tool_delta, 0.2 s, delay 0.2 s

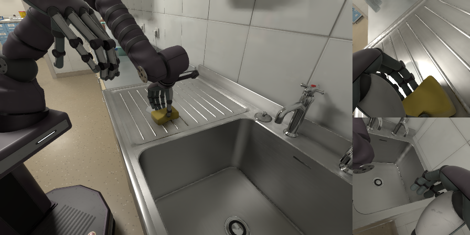R -183 109 343, 0 100 0, 95 0 -32, 114, tips 15 -24 137, 21 109 141, 4 109 141, -13 110 136, -28 111 118. L -43 363 596, 0 100 0, 44 0 -90, 39, tips 16 -9 140, 21 -64 141, 4 -63 141, -13 -60 137, -27 -60 121. Camera 1293, 0 56 83, 100 -1 0

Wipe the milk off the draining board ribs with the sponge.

R500500500500500500500 L495503510500500500485t499495499i500504499m500501499r501502499l500500500
